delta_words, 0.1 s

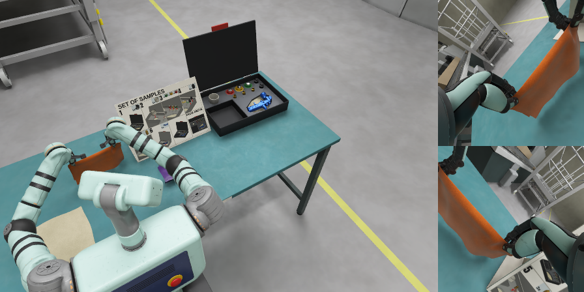R -487 1038 929, -1 100 0, -65 0 76, 0, tips 13 36 103, 19 47 105, 4 49 104. L -634 1038 818, -1 100 0, 45 1 -89, 0, tips 13 -37 102, 18 -48 104, 4 -48 104. Base. Camera 1180, 0 75 66, 100 0 0

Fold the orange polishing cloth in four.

R left 1 up 13 near 8 ccw 4t501514494i499489496m500495498 L right 7 up 13 near 17 ccw 4t502489495i498509496m500503499
